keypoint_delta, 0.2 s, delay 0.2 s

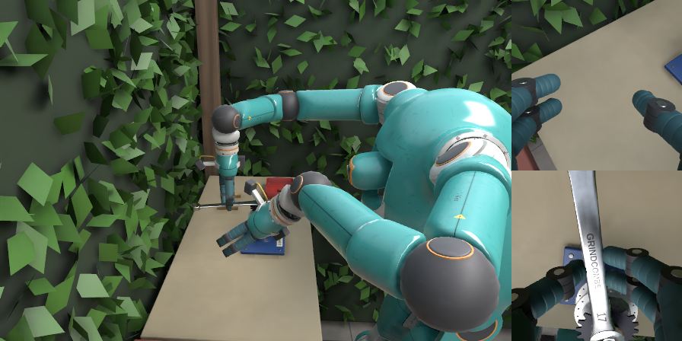R -78 516 1012, -1 100 3, -15 -3 99, 12, tips 0 -16 145, 12 12 146, -12 14 146. L -38 463 745, -56 68 48, 66 0 76, 59, tips 0 39 145, 12 -38 146, -12 -38 147. Base. Camera 652, 0 39 92, 100 1 0

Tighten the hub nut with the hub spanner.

R498500509498500512504501489t500521490i500486494m500484493 L500500501503500503497500496t500500500i500500500m500500500 B500500500
